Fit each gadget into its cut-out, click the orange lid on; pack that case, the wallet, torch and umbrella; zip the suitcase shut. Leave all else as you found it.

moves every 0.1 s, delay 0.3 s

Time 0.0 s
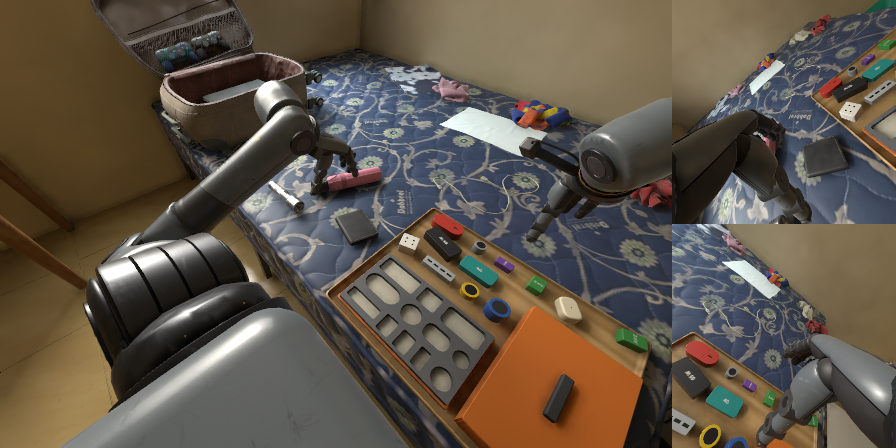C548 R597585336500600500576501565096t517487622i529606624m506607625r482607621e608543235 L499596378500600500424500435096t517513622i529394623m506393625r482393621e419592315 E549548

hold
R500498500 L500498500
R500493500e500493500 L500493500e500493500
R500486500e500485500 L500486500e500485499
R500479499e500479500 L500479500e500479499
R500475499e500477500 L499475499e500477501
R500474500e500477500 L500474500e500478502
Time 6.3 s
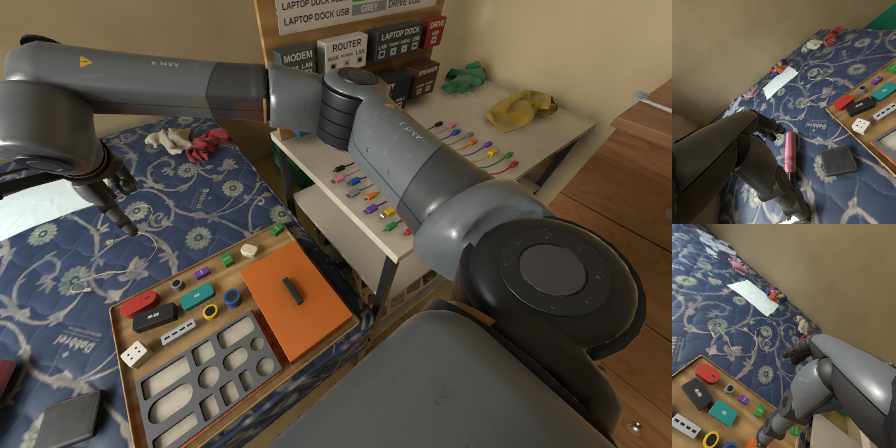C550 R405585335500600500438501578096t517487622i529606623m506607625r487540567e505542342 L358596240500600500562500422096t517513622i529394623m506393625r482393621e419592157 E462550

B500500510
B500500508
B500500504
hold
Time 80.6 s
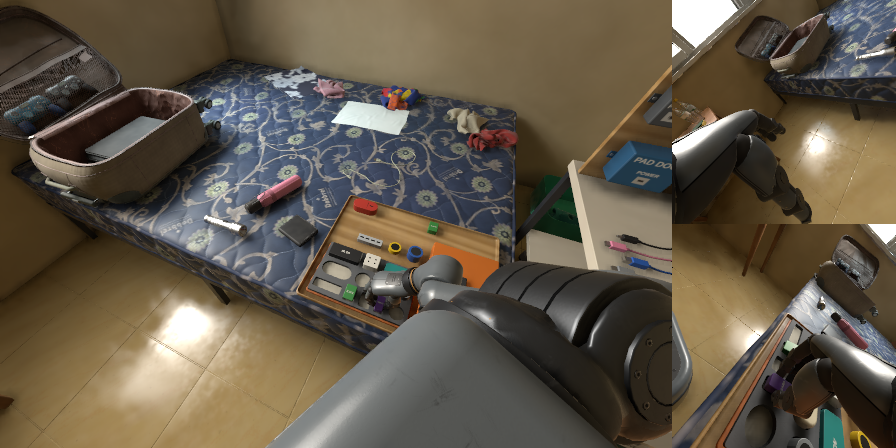C550 R531669328500600500408500540017t517530623i525563625m506563624r487542557e612574272 L358596240500600500562500422096t517513622i529394623m506393625r482393621e418592157 E462550

R500498500
R500495500
hold
hold
hold
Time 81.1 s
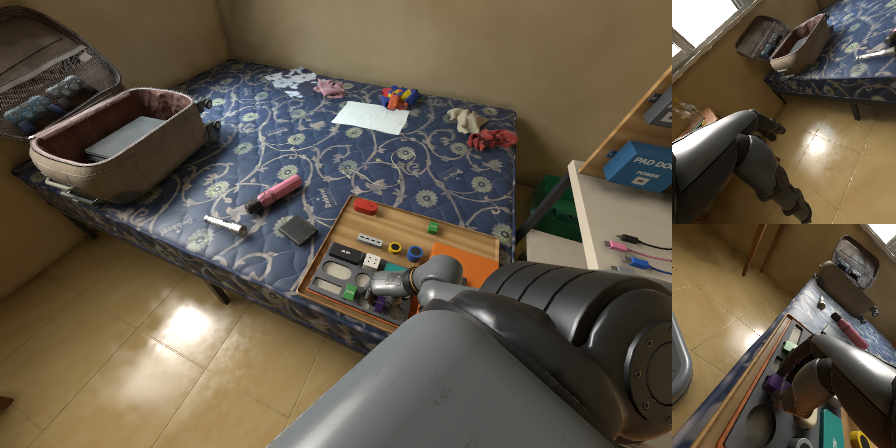C550 R531668328500600500408500540017t517530623i525563625m506563624r487542557e612574272 L358596240500600500562500422096t517513622i529394623m506393625r482393621e418592157 E462550

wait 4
R500502499
R500504499
R500504500
R500504501
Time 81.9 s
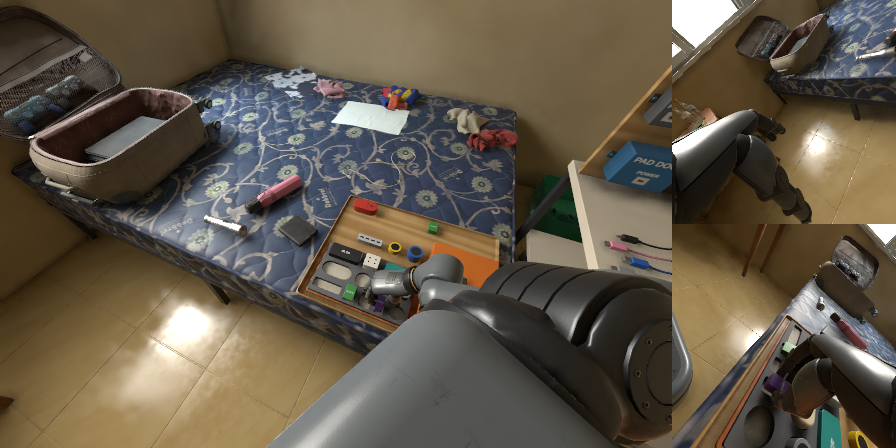C550 R531668328500600500408500540017t517530623i525563625m506563624r487542557e612574272 L358596240500600500562500422096t517513622i529394623m506393625r482393621e418592157 E462550

R500503500
R500502500
hold
R500500500
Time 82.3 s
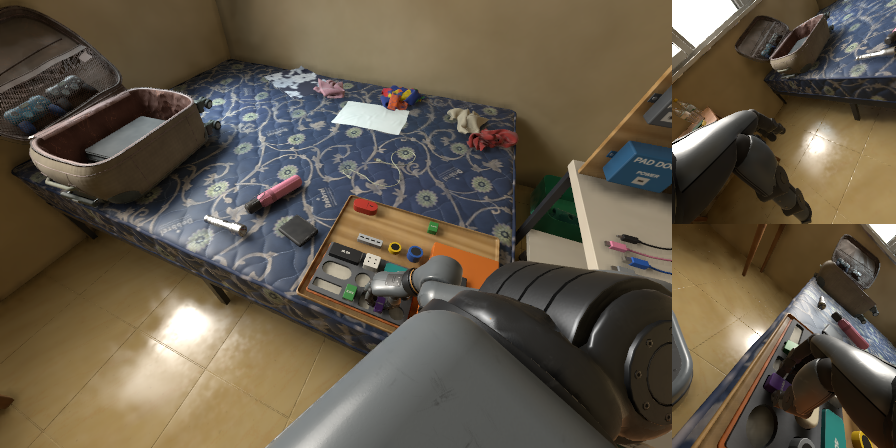C550 R531669328500600500408500540017t517530623i525563625m506563625r487542557e612575272 L358596240500600500562500422096t517513622i529394623m506393625r482393621e418592157 E462550

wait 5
Rt502516495i499492497m500492496r500501499
Rt501508498i500496499m500496498
R500501500t500499500i500500501m500500501r500499500
Ri500501500m500501500r500499501
R500500500t500499500i500502500m500502500
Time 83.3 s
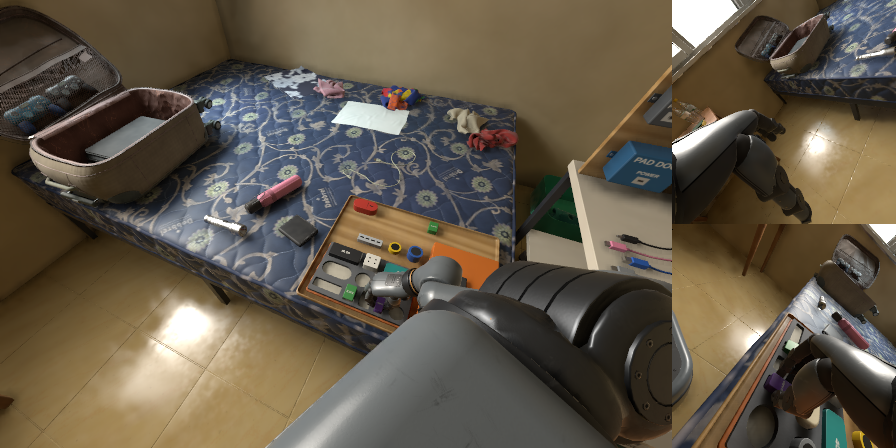C550 R531670328500600500408500540017t517530623i525563624m506563624r486543556e612575272 L358596240500600500562500422096t517513622i529394623m506393625r482393621e418592157 E462550

Rt500499500i500503500m500503500
R500499500t500497500i500504500m500504500
R500497500t500490500i501511500m500509500r500499504
R500495500t500486500i501515500m500513500r500499505
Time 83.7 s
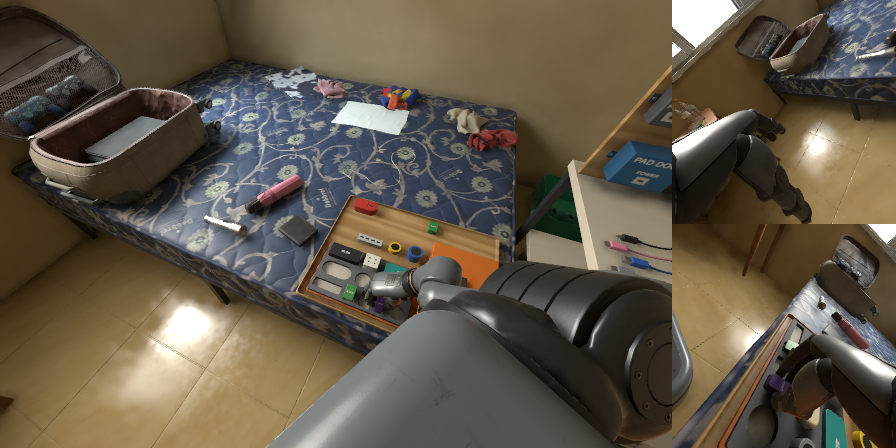C550 R531670328500600500408500540021t516527623i525565625m506566625r487542557e612575272 L358596240500600500562500422096t517513622i529394623m506393625r482393621e418592157 E462550

R500486501m500512500r500498506
R502477503500502500500r500499505
R510477512500508499500r500500504
R518483524500516499500
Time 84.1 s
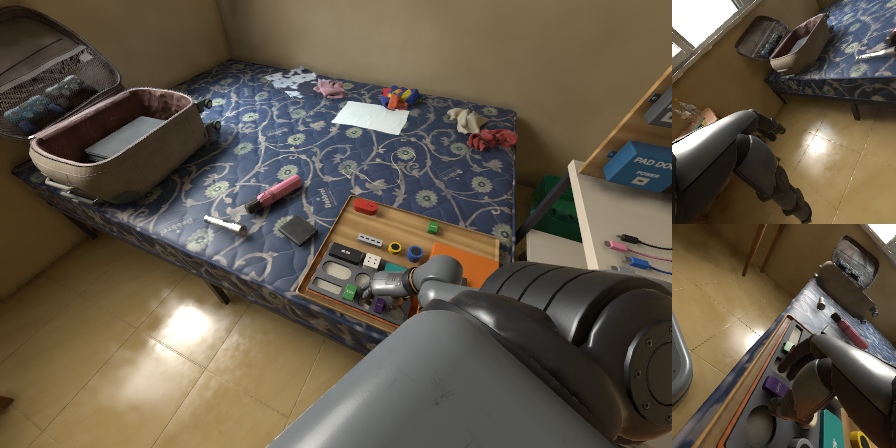C550 R531666328500600500408500540047t516515624i526579625m506578625r487541562e613573272 L358596240500600500562500422096t517513622i529394623m506393625r482393621e418592157 E462550

R525491534500522500500
R530497540500525500500r500500501
R532500542500526500500
R532500543501527500500
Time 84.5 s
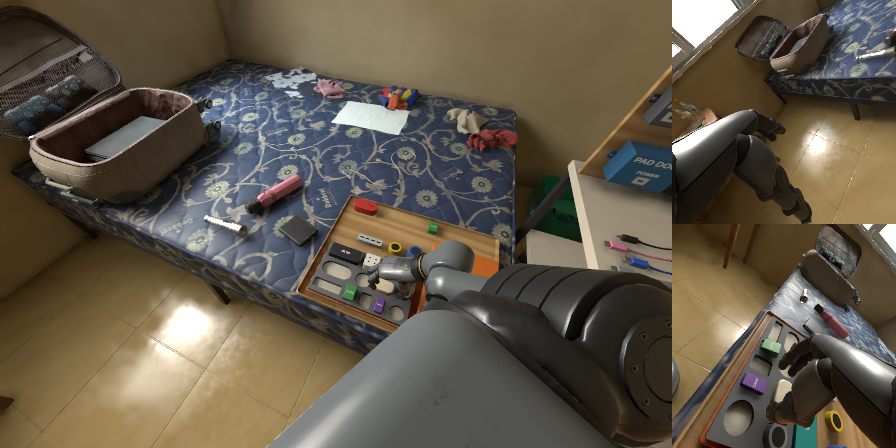C550 R538659338500600500419501559052t516513623i527581625m506581625r487541566e613572266 L358596240500600500562500422096t517513622i529394623m506393625r482393621e418592157 E462550

R531500543501527499500
R531500542501527499500
R532500542501527499500
R532500543500527499500
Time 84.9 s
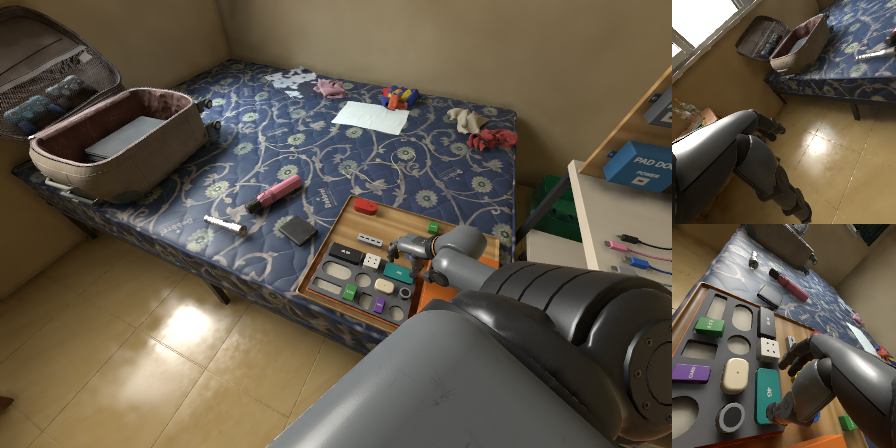C550 R550659354500600499444500583052t516513623i527581625m506581625r487540567e609581262 L358596240500600500562500422096t517513622i529394623m506393625r482393621e418592157 E462550

R531500543500527499500
R531500542501527499500
R531500543501527499500
R531500543501527499500
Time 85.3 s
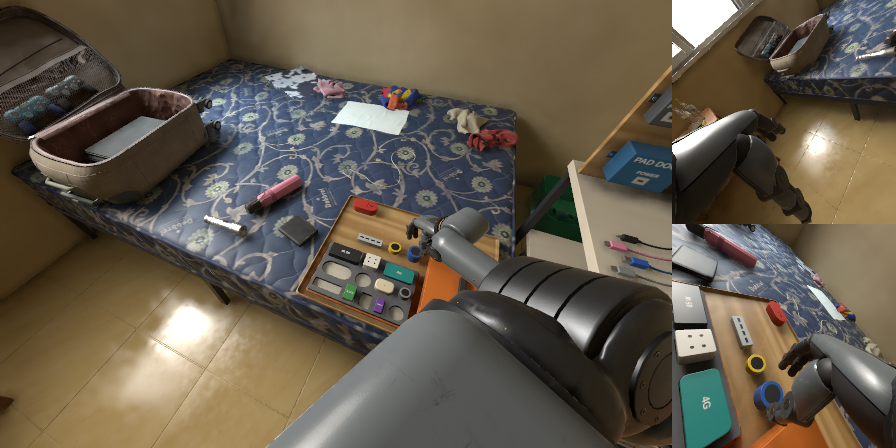C550 R566659374500600499486501599052t516513623i527581625m506581625r487540567e599597267 L358596240500600500562500422096t517513622i529394623m506393625r482393621e418592157 E462550

R529503540501526499500
R526506535501524499500
R516512523501515499500
R507516511
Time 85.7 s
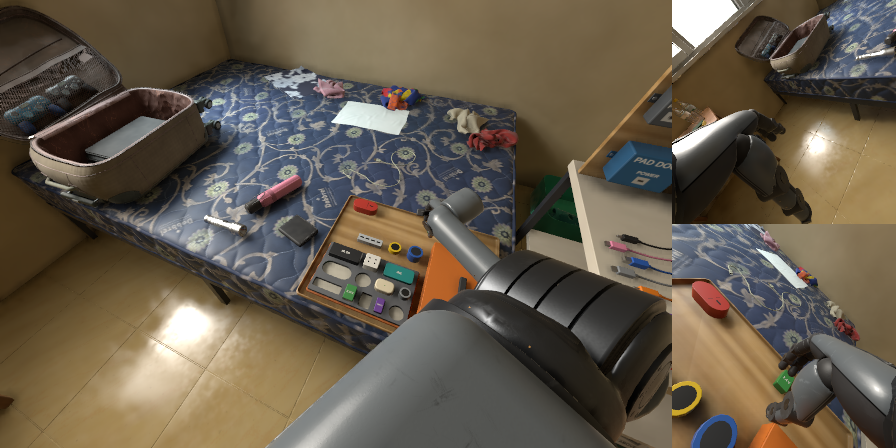C550 R578659390500600499522501598052t516513623i527581625m506581625r487540567e592604277 L358596240500600500562500422096t517513622i529394623m506393625r482393621e418592157 E462550

R502512504
hold
hold
hold
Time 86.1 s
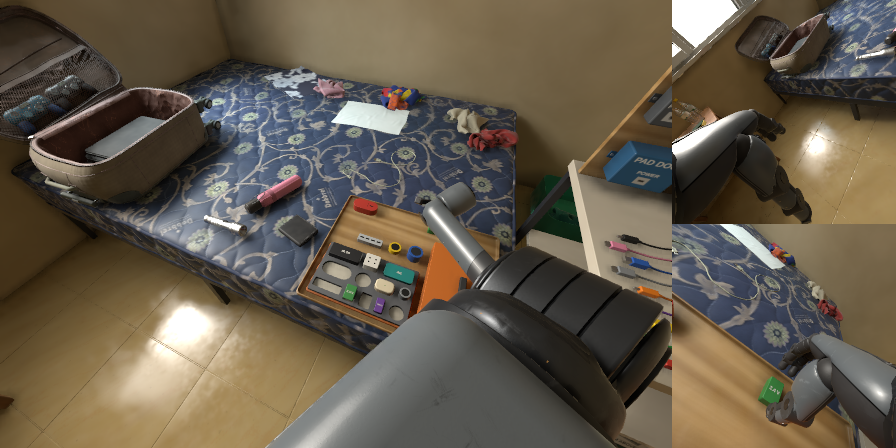C550 R584665399500600500539500592052t516513623i527581625m506581625r487540567e584609287 L358596240500600500562500422096t517513622i529394623m506393625r482393621e418592157 E462550

hold
R503508501
R506516501500499500500
R504519501
R502517500
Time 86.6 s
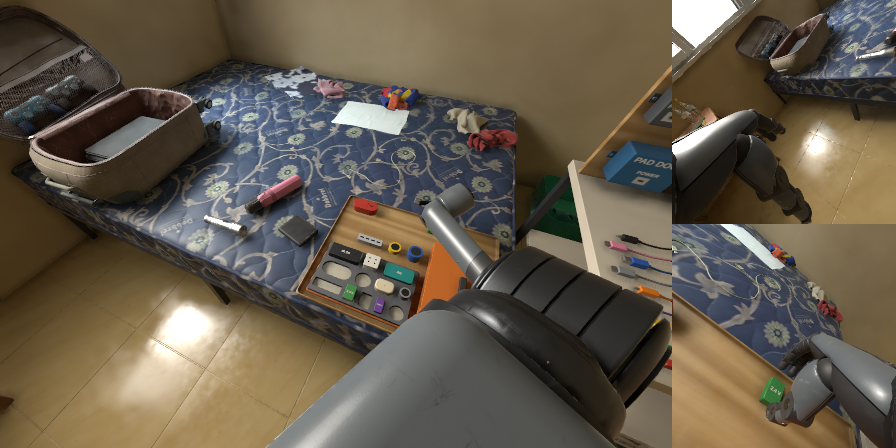C550 R584665399500600500539500592052t516513623i527581625m506581625r487540567e584609287 L358596240500600500562500422096t517513622i529394623m506393625r482393621e418592157 E462550

R500510500500500500500
hold
hold
hold
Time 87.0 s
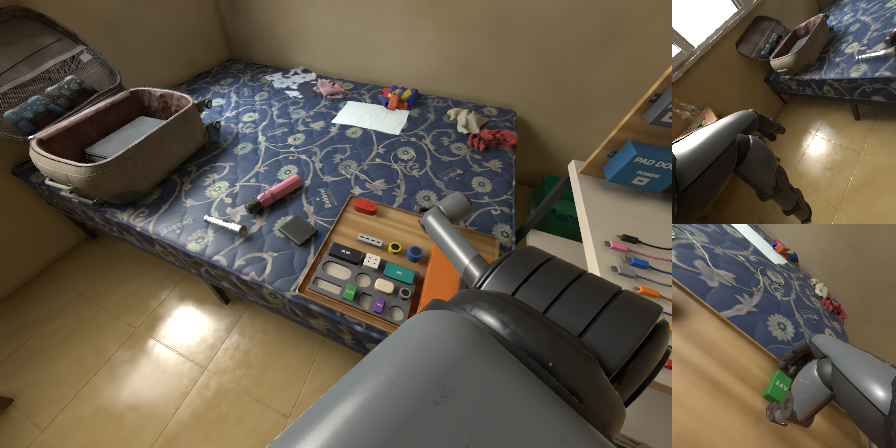C550 R586673399500600500538500593052t516513623i527581625m506581625r487540567e583610288 L358596240500600500562500422096t517513622i529394623m506393625r482393621e418592157 E462550

Rt500505500i500495500m500495500
hold
Rt500505500i500495500m500495500
Rt500504500i500495500m500495500
Rt500504500i500495500m500495500
Rt501500500i499495500m500495500
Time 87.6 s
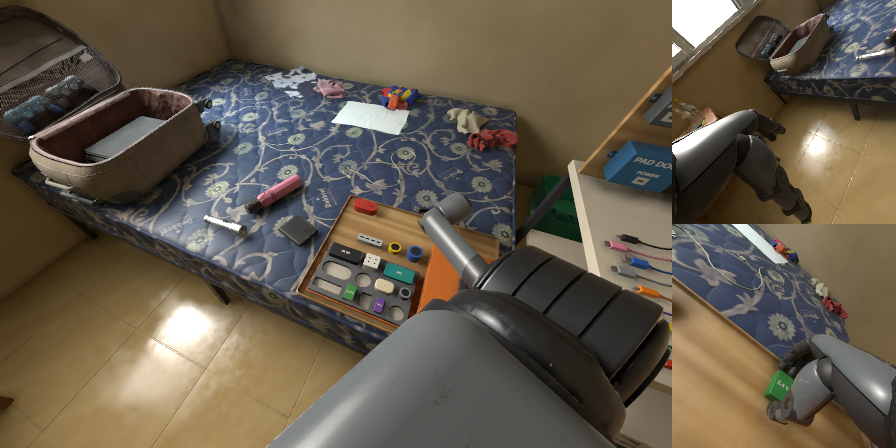C550 R586673399500600500538500593044t516516624i526577625m506577625r487540567e582610288 L358596240500600500562500422096t517513622i529394623m506393625r482393621e418592157 E462550

Rt501503499i500498499m500498499
Rt501511498i500496499m500496498r500500498
Rt501519497i500494499m500494498r500500497
Rt501519497i499492499m500493498
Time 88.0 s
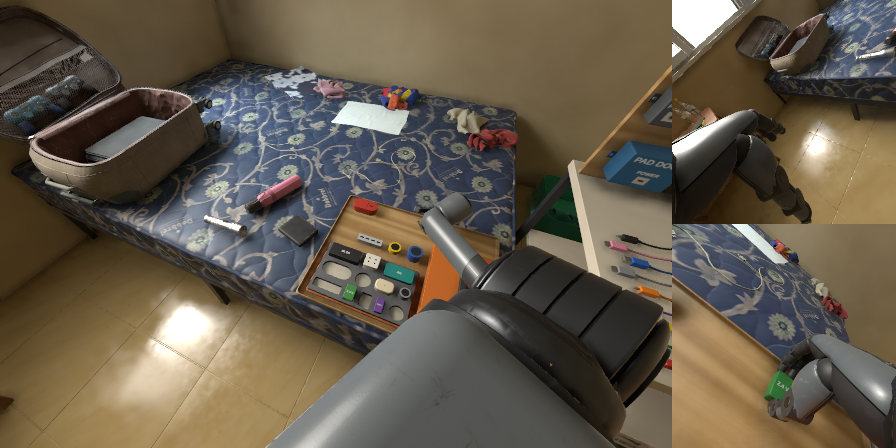C550 R586673399500600500538500593039t517517624i526573625m506573625r487540567e582610288 L358596240500600500562500422096t517513622i529394623m506393625r482393621e418592157 E462550

R500493500t501519496i499490498m500491497r500500497
R500481500i499489498m500490497r500500497
R499471499e512492497
R497466497500498500500r500500497
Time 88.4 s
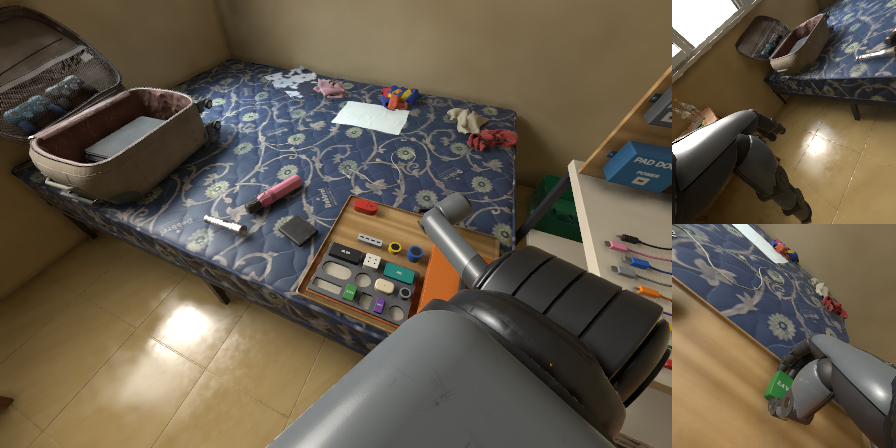C550 R586673399500600500538500593037t517520623i526573625m506573625r487540564e582610288 L358596240500600500562500422096t517513622i529394623m506393625r482393621e418592157 E462550

R492472491500490500500
R485485484499478500500
R480494479499468500500i499490498r500501497
R476499475500464500500
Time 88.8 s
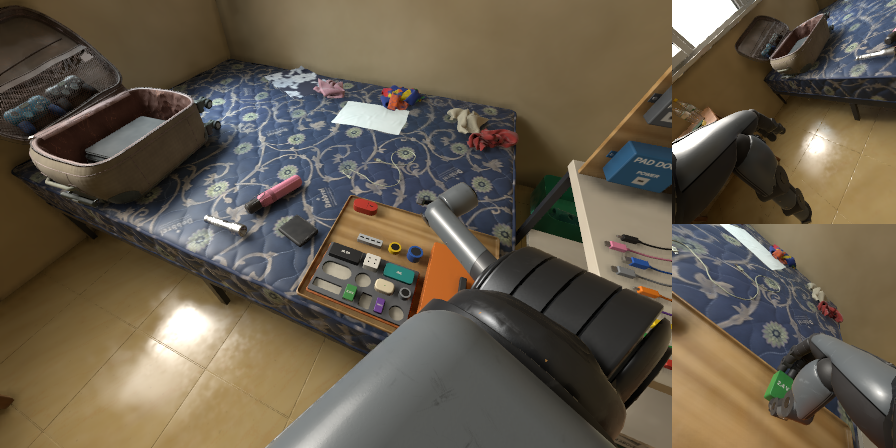C550 R585660398500600500535499594037t516520623i526573625m506573624r487540560e588606285 L358596240500600500562500422096t517513622i529394623m506393625r482393621e418592157 E462550

R474500473500464501500
R474500473499464501500
R475500473499464501500t502518496r500502499
R475501473499463501500
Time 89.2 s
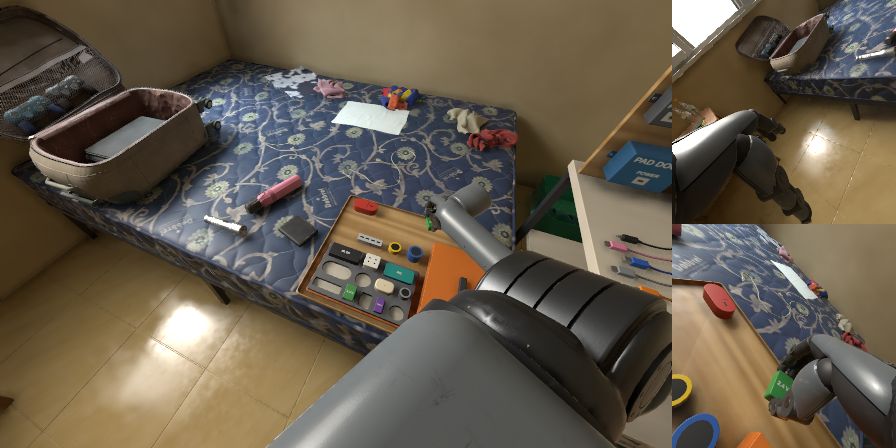C550 R575658388501600500489500599037t516520623i526573625m506573624r487541557e600596277 L358596240500600500562500422096t517513622i529394623m506393625r482393621e418592157 E462550

R474501473499463501500
R474500473500464501500
R475500473500464501500
R474499474499464501500
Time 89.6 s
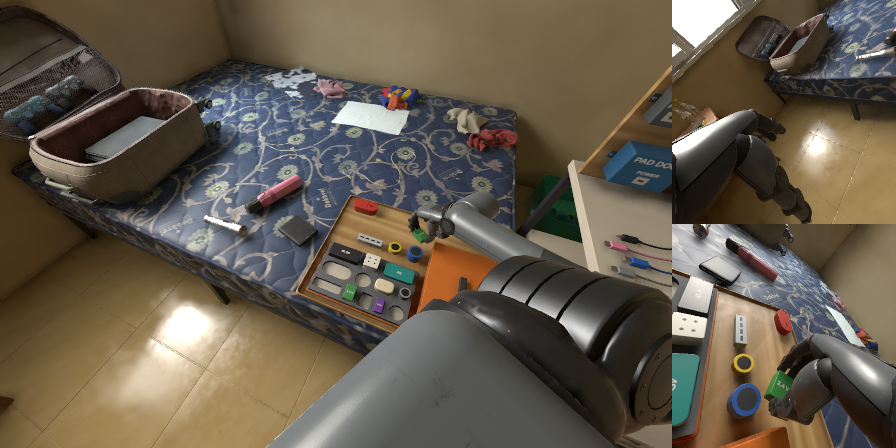C550 R564658377501600500439501579037t516519623i526573625m506573624r486543556e609580280 L358596240500600500562500422096t517513622i529394623m506393625r482393621e418592157 E462550

R474500474499463500500
R475500474499463500500
R475500474499464500500
R474499474499464501500
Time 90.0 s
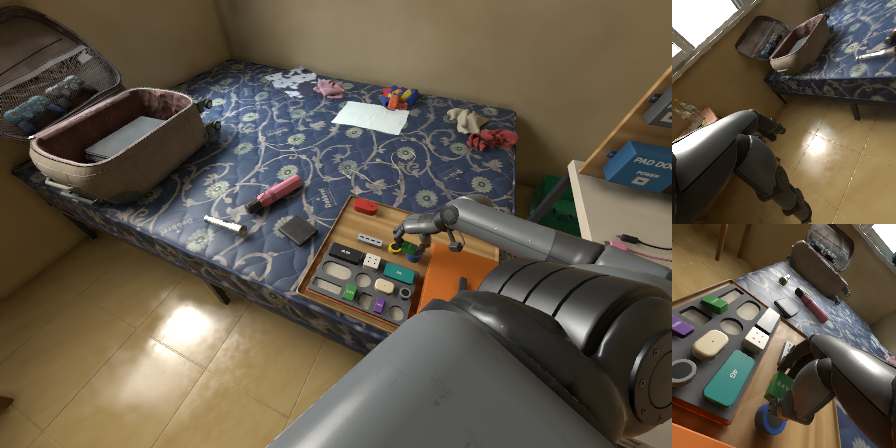C550 R553658365501600500407501536037t516519623i526573625m506573624r486543556e611574286 L358596240500600500562500422096t517513622i529394623m506393625r482393621e418592157 E462550

R474499473499463501500
R475500474499464500500
R475500474500464500500
R474500474500464500500
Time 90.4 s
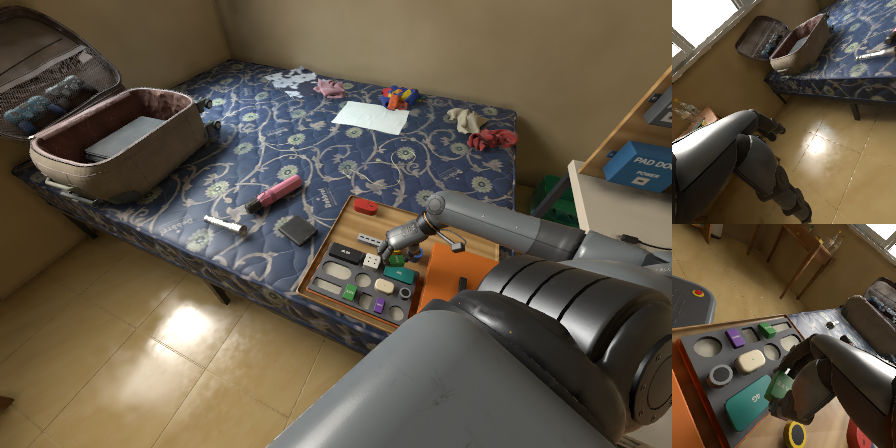C550 R543658354501600500401501489037t516519623i526573625m506573624r486543556e609575291 L358596240500600500562500422096t517513622i529394623m506393625r482393621e418592157 E462550

R475500474499464500500
R475500475499464500500
R478503478499469500500
R484509484500478500500
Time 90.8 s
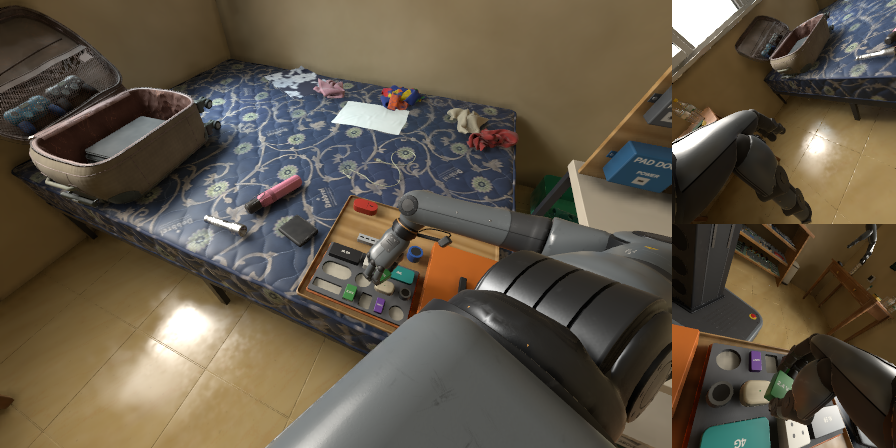C550 R530658341500600500426501433037t516519623i526573625m506573624r486543556e603577304 L358596240500600500562500422096t517513622i529394623m506393625r482393621e418592157 E462550

R490515490500487500500
R496520495
R499516499
R500507500
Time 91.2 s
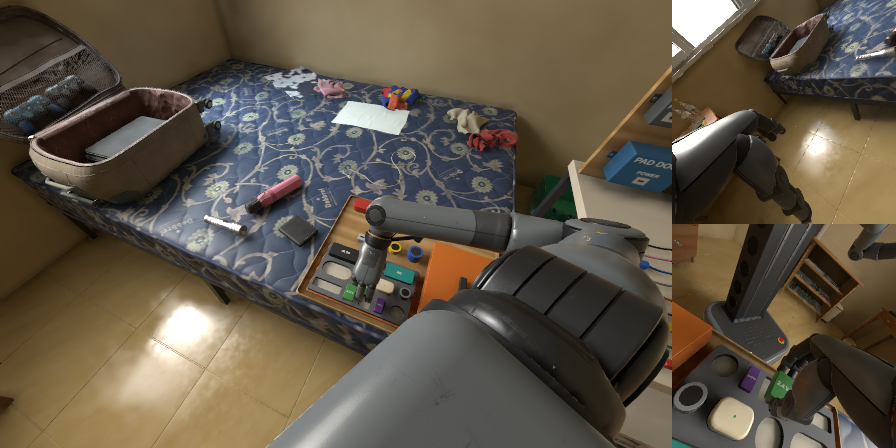C550 R522661332501600500459500409037t516519623i526573625m506573624r486543556e596582311 L358596240500600500562500422096t517513622i529394623m506393625r482393621e418592157 E462550

R500501500500500500500
hold
Rt503519496m500491498
hold
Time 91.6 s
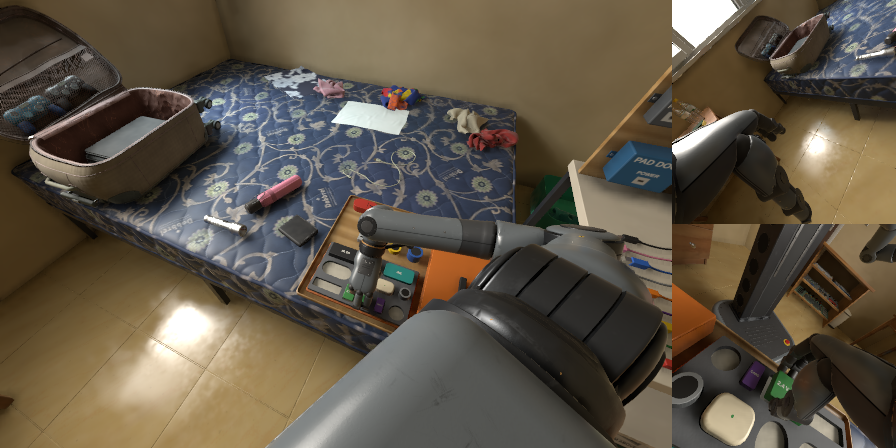C550 R521666332500600500461500408037t516519623i526573625m506573624r486543556e595585311 L358596240500600500562500422096t517513622i529394623m506393625r482393621e418592157 E462550

hold
R500501500
R501502499
R500503498
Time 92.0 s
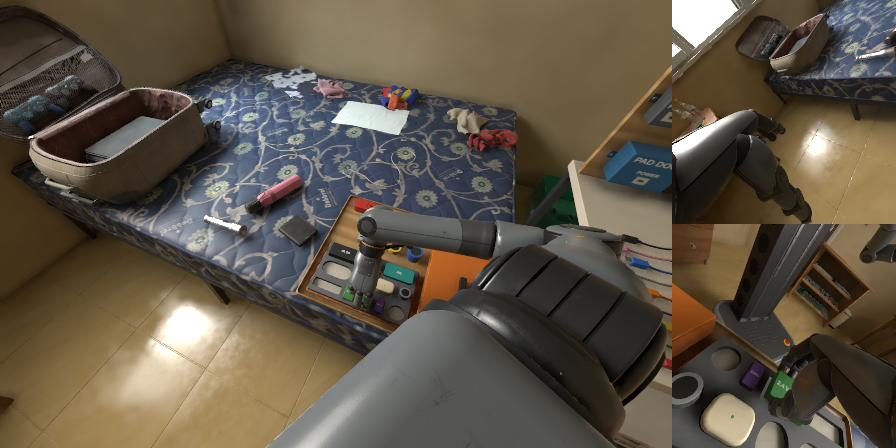C550 R521666332501600500461500408037t517519623i526573625m506572625r486543556e595585311 L358596240500600500562500422096t517513622i529394623m506393625r482393621e418592157 E462550

R500504498
R500504500
R500504500
R500504500
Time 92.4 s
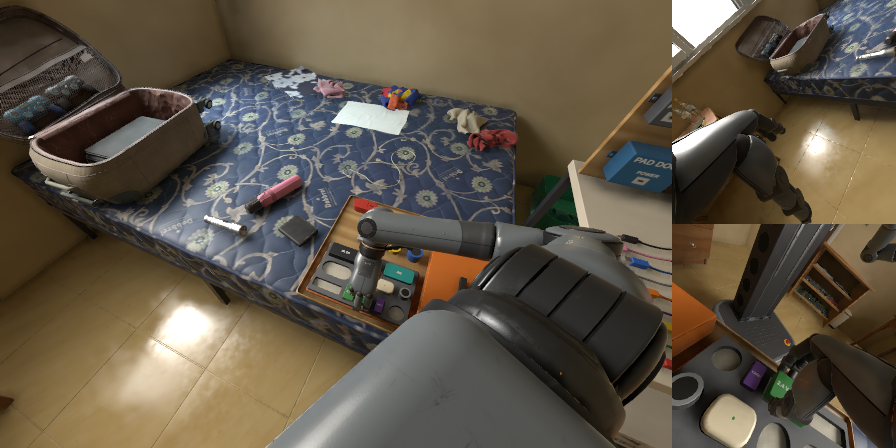C550 R522668331501600500461500408037t517519623i526573625m506572625r486543556e594585311 L358596240500600500562500422096t517513622i529394623m506393625r482393621e418592157 E462550

R500504500
R500503500
hold
hold
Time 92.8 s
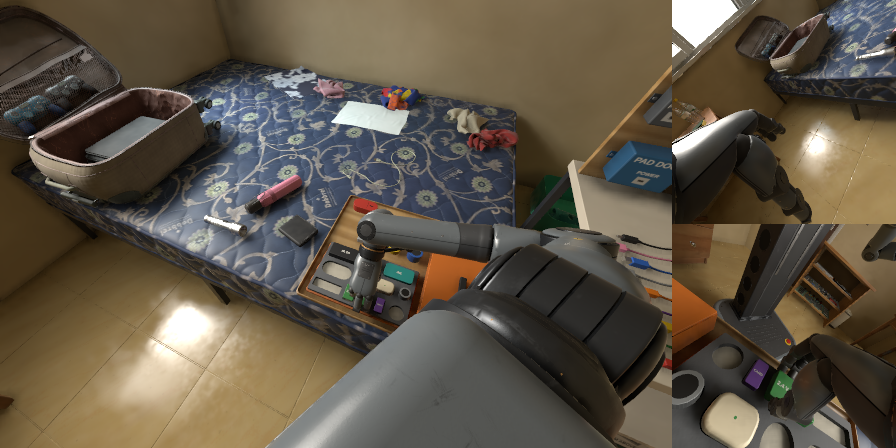C550 R522669331501600500461500408037t517519623i526573625m506572625r486543556e594586311 L358596240500600500562500422096t517513622i529394623m506393625r482393621e418592157 E462550

R500501500t501514497i499493498m500493498
R500502500t500505500i500497500m500498500
R500501500t500499500i500501500m500501500
Rt500499500i500502500m500502500
R500500500t500499500i500503500m500503500
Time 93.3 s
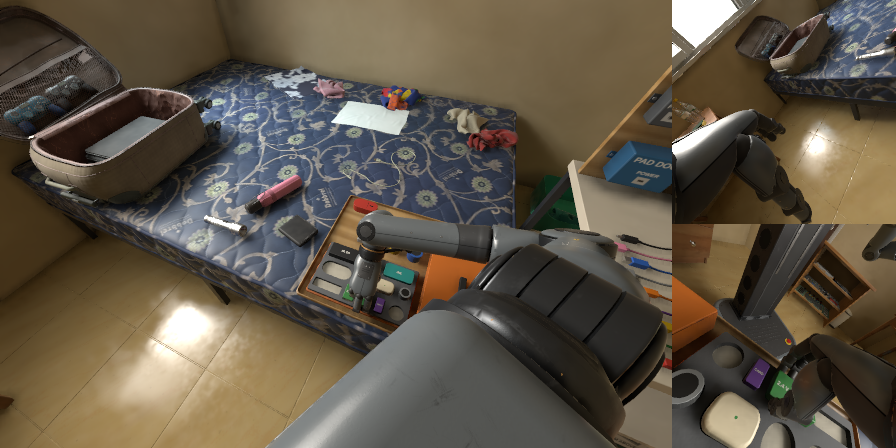C550 R521670331501600500461500408037t517519623i526573625m506572625r486543556e594587311 L358596240500600500562500422096t517513622i529394623m506393625r482393621e418592157 E462550

R500499500t500499500i500503500m500503500
R500498500t500496500i501506500m500506500r500499502
R500495500i500504500r500498505
R501486501t500498500r500497506
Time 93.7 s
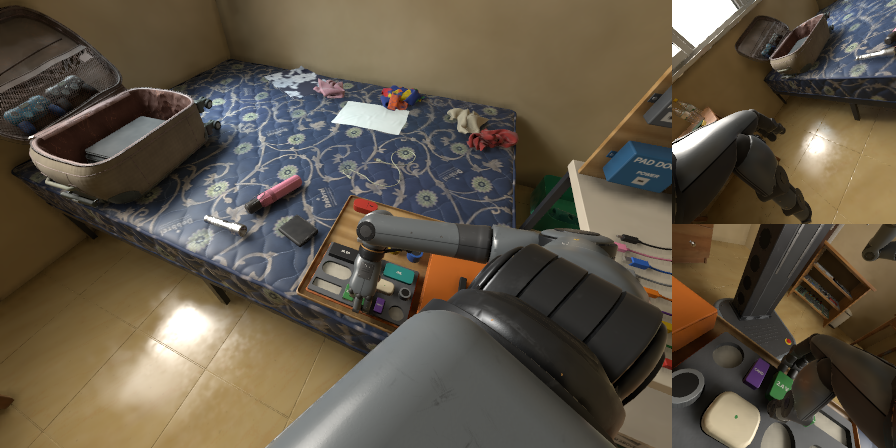C550 R521670331501600500461500408042t516517624i526575625m506575625r486543556e594586311 L358596240500600500562500422096t517513622i529394623m506393625r482393621e418592157 E462550

R501479506m500501500r500498507
R502482519r500499505
R504488534r500500504
R506494545
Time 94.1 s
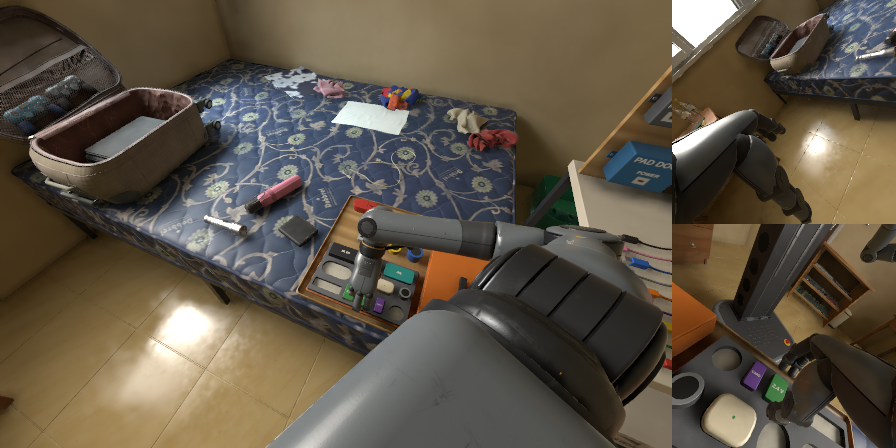C550 R522664332501600500461500408050t516513624i526579625m506580625r487540562e595584311 L358596240500600500562500422096t517513622i529394623m506393625r482393621e418592157 E462550

R506498549
R506500549
R506500549
R506500549
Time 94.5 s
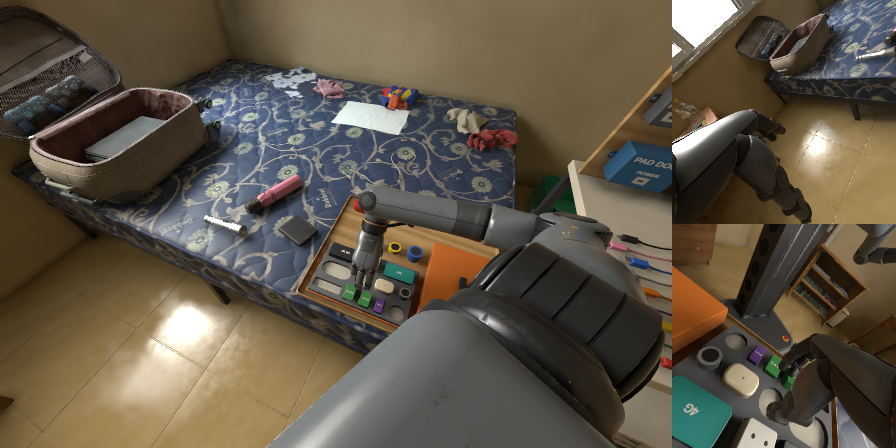C550 R524661350500600499461500408049t516514624i526579625m506580625r487540566e590584318 L358596240500600500562500422096t517513622i529394623m506393625r482393621e418592157 E462550

R506500548
R506500547
R506502544
R504508530
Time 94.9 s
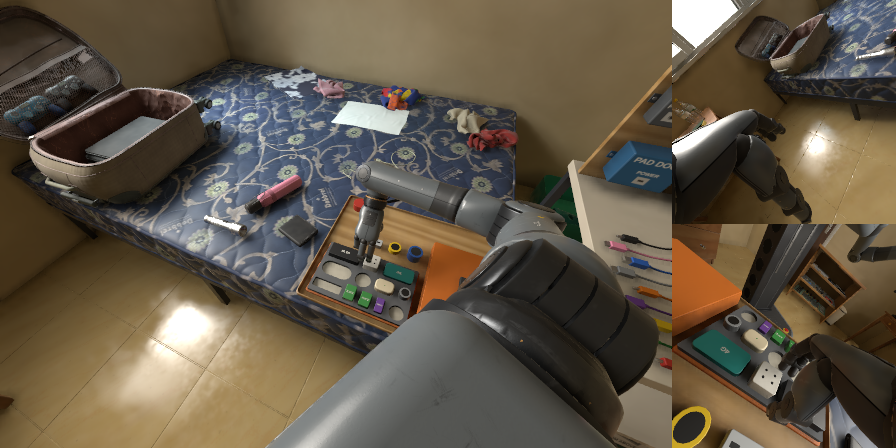C550 R527661372500600499461499408049t516514624i526579625m506580625r487540566e578586327 L358596240500600500562500422096t517513622i529394623m506393625r482393621e418592157 E462550

R502513515
R501511505
hold
hold
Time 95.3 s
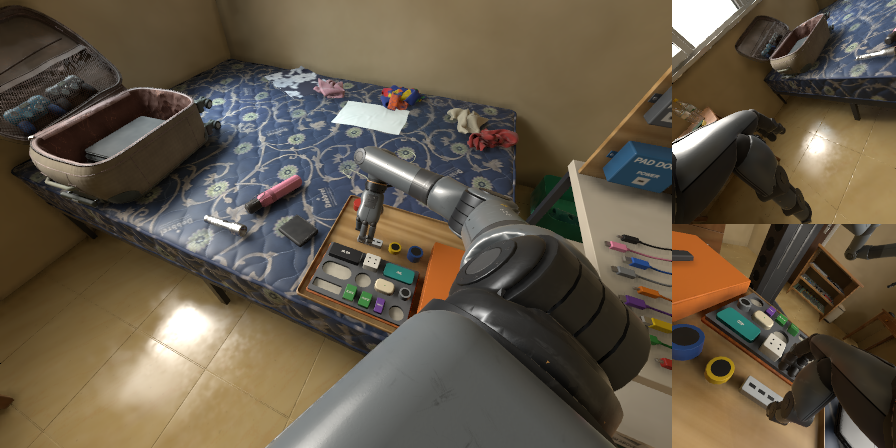C550 R528664384500600499461499408049t516514624i526579625m506580625r487540566e567586333 L358596240500600500562500422096t517513622i529394623m506393625r482393621e418592157 E462550

hold
hold
R501508499t500505500i500496500m500495500
R501517499t501505500i500498500m500498500
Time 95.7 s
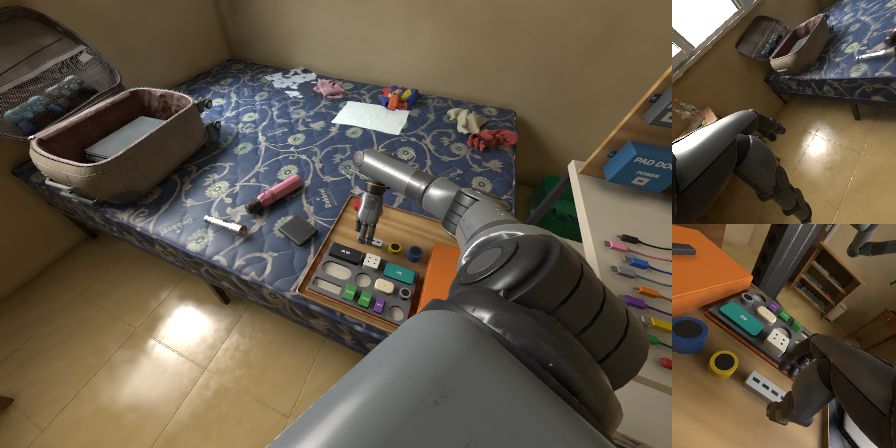C550 R528665385501600500461500408049t516514624i526579625m506580625r487540566e564587334 L358596240500600500562500422096t517513622i529394623m506393625r482393621e418592157 E462550

R500520499t500502500i500498500
R500517500t500503500i500498500m500498500
R500510500t501508499i500495499m500495499r500500498
Rt500502500i500499500m500499500r500500501
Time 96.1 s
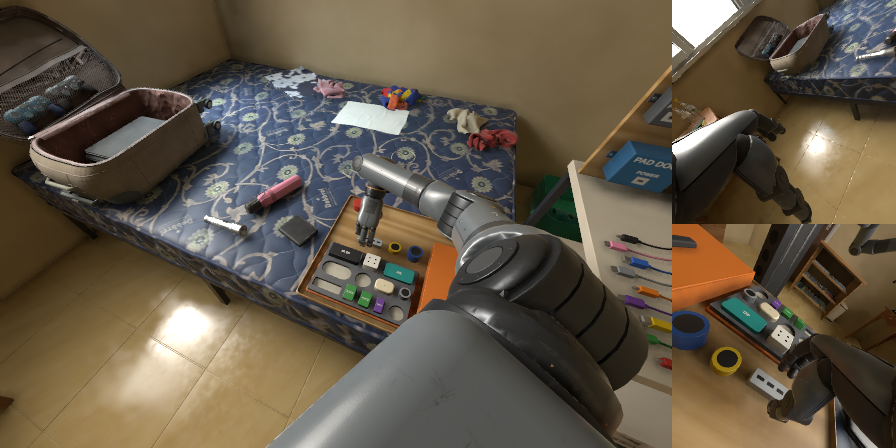C550 R529671385501600500461500408043t517517624i526577625m506577625r487540566e561589334 L358596240500600500562500422096t517513622i529394623m506393625r482393621e418592157 E462550

Rt500499500m500500501r500500501
Rm500501500
Rt500502500i500497500m500497500
Rt500504500i500495500m500494500
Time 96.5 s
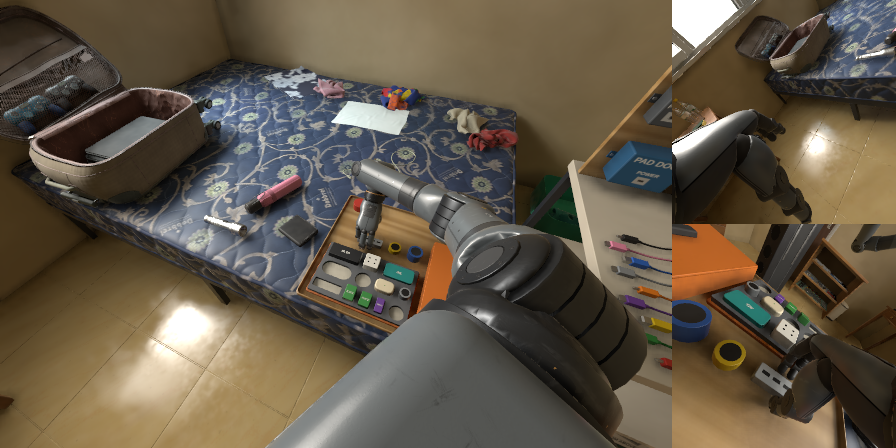C550 R529674385501600500461500408038t517521623i526575625m506575625r487540567e559590334 L358596240500600500562500422096t517513622i529394623m506393625r482393621e418592157 E462550

Rt500505500m500495500
Rt500504500i500495500m500495500
Rt500504500i500495500m500495500
Rt500504500i500495500m500495500
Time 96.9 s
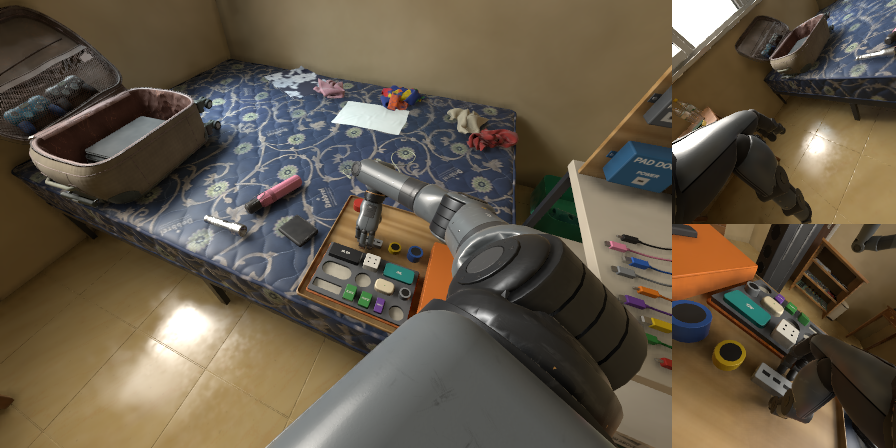C550 R529674385501600500461500408031t517523623i526571625m506570625r487540567e559590334 L358596240500600500562500422096t517513622i529394623m506393625r482393621e418592157 E462550

Rt500504500i500495500m500495500
Rt500499500i500495500m500499500
Rt500503499i500498499m500498499
Rt501511497i500496498m500495498r500500497
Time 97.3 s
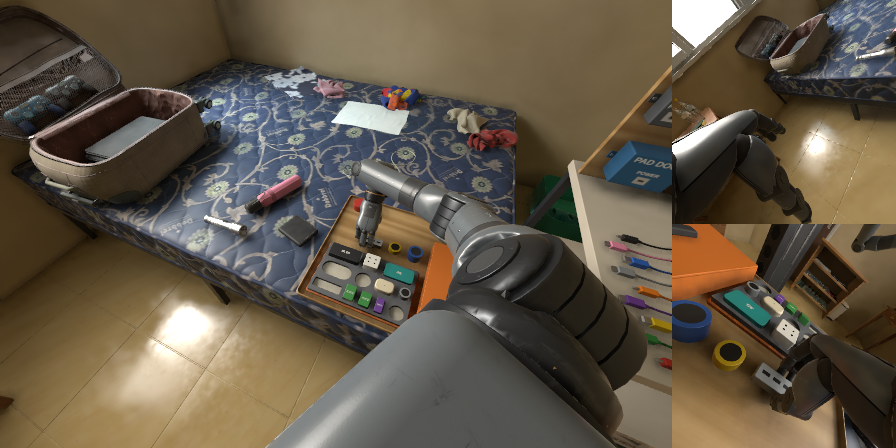C550 R529674385501600500461500408024t517526624i525566625m506566625r487540567e559590334 L358596240500600500562500422096t517513622i529394623m506393625r482393621e418592157 E462550

Rt502519495i500494498m500492497
Rt502519495i499492498m500492497r500500497
R500498500m500491497r500500497
R500488500i499491497r500500497
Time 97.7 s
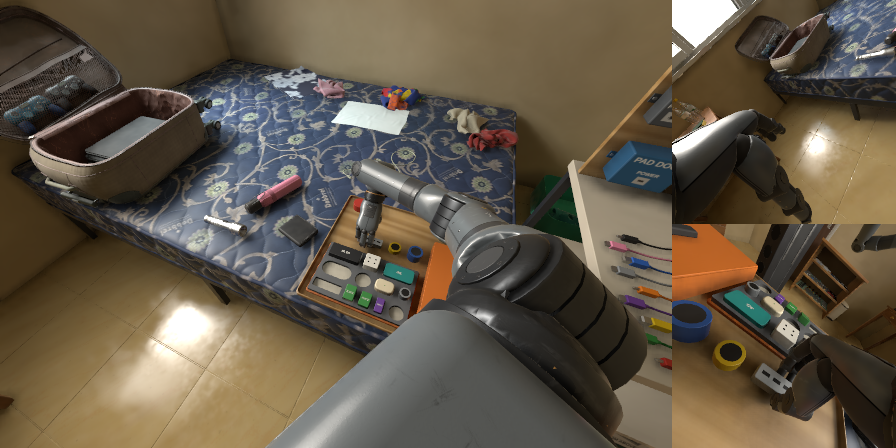C550 R529674385501600500461500408021t517527623i525565624m506565625r487540565e559590334 L358596240500600500562500422096t517513622i529394623m506393625r482393621e418592157 E462550

R499477499r500500497
R496471496r500500497
R492471491
R483481479r500501497e521495493
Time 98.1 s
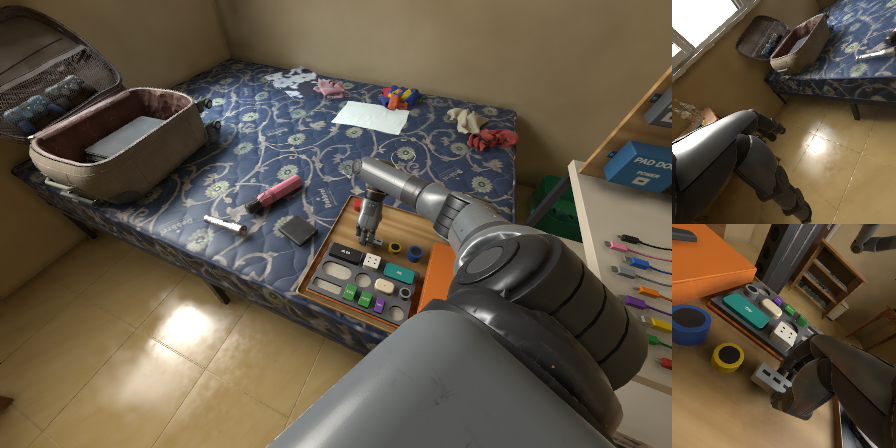C550 R529669385501600500461500408021t517527623i525565624m506565625r487540561e563589333 L358596240500600500562500422096t517513622i529394623m506393625r482393621e418592157 E462550

R473493467e519500490
R469499462
R468500461r500501499
R468501460
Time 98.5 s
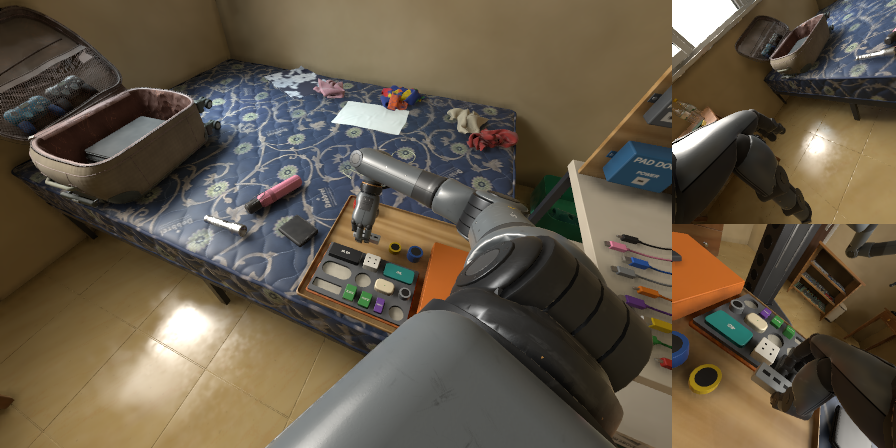C550 R523661378501600500461501408021t517527623i525565624m506564625r487541558e570587331 L358596240500600500562500422096t517513622i529394623m506393625r482393621e418592157 E462550

R468501460
R467500461
R468501462
R473504467
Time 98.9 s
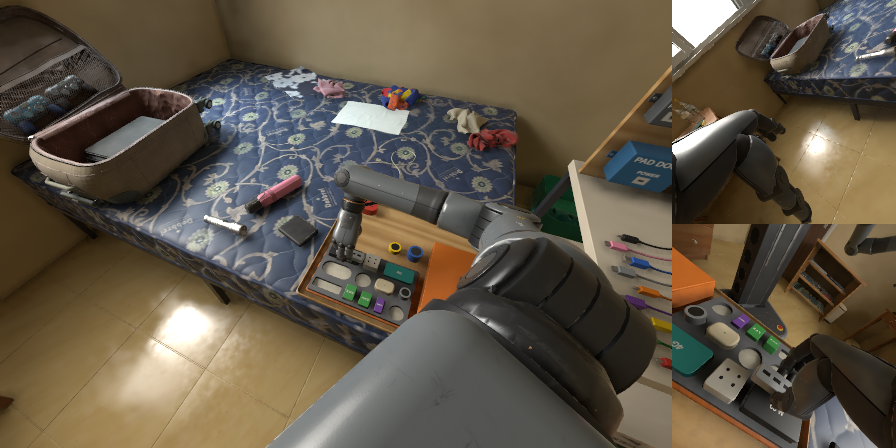C550 R507660359501600500461501408021t517527623i525565624m506564625r487542557e575590326 L358596240500600500562500422096t517513622i529394623m506393625r482393621e418592157 E462550

R479509473
R487514484
R495517494
R500511500
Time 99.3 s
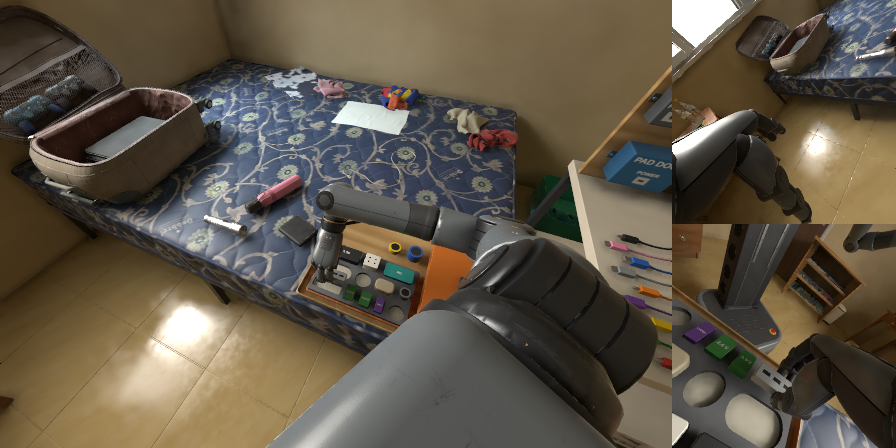C550 R496662346501600500461500408021t517527623i525565624m506564625r487542557e574594324 L358596240500600500562500422096t517513622i529394623m506393625r482393621e418592157 E462550

hold
R500500500
hold
hold
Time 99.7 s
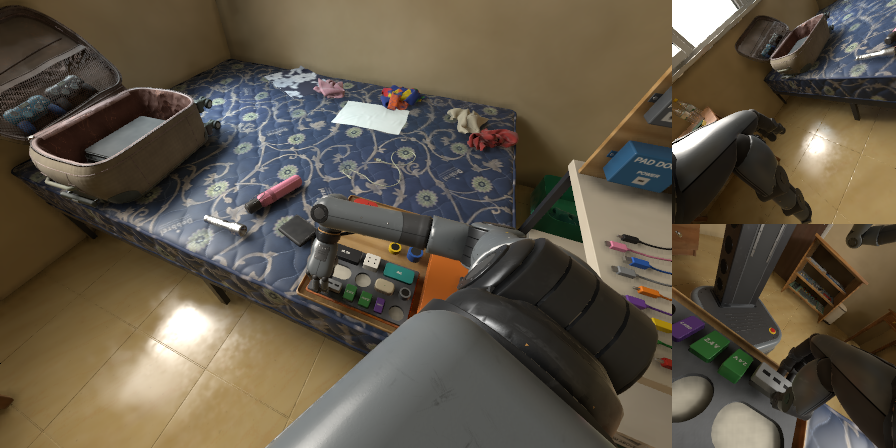C550 R494667343501600500461500408021t517527623i525565624m506564625r487542557e572597322 L358596240500600500562500422096t517513622i529394623m506393625r482393621e418592157 E462550

hold
R499500500500499500500
R498501501500498500500
R497503501500498500500
R498504500
R500505500
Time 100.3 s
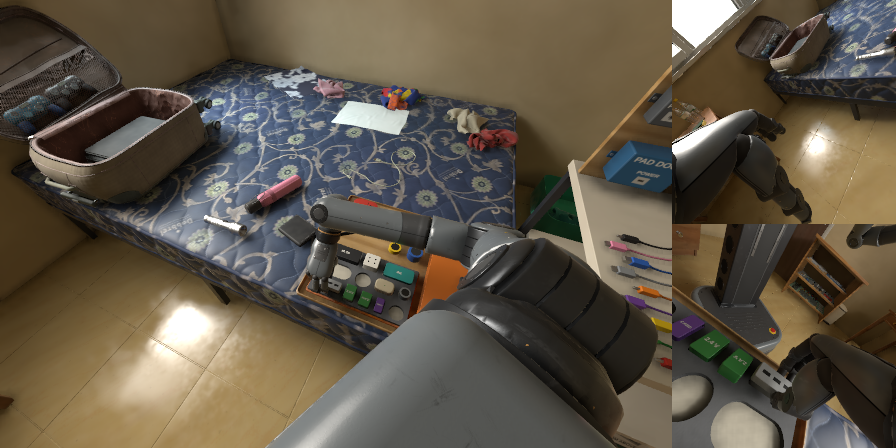C550 R494667343501600500462500408021t517527623i525565624m506564625r487542557e571597322 L358596240500600500562500422096t517513622i529394623m506393625r482393621e418592157 E462550

R500505500
R500504500
hold
R500500500
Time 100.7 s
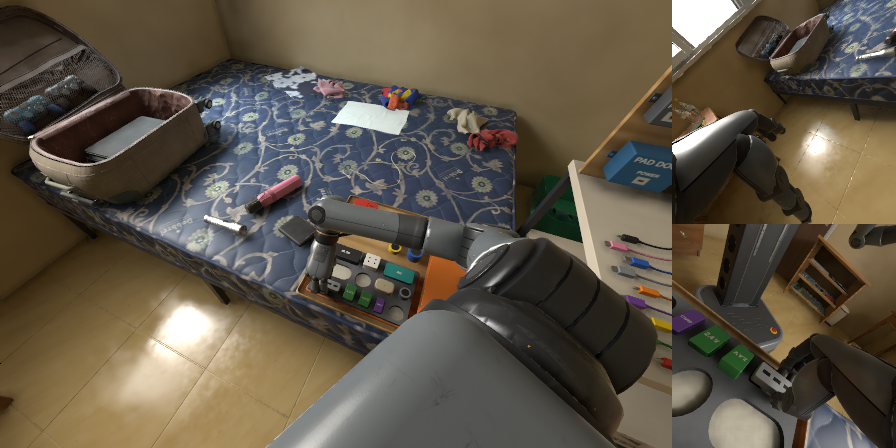C550 R493670343501600500463500407021t517527623i525565624m506564625r487542557e570598323 L358596240500600500562500422096t517513622i529394623m506393625r482393621e418592157 E462550

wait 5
Rt500512497i500494499m500494498
R501501500t500504499i500498499m500498499
Rt500499500i500501500m500501500
R500500500t500499500i500501500m500501500
R500499500t500498500i500502500m500502500
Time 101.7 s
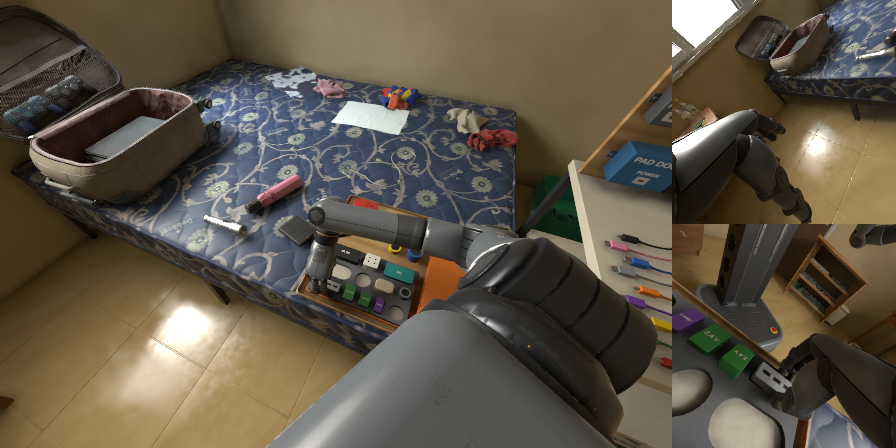C550 R493670343501600500463500407021t517527623i525565624m506565625r487542557e570598323 L358596240500600500562500422096t517513622i529394623m506393625r482393621e418592157 E462550

Rt500498500i500503500m500503500
R500498500t500494500i501506500m500508500r500499502
R500494500t500489500i501512500m500513500r500499505
R501485502t500485500i501516500m500516500r500498506
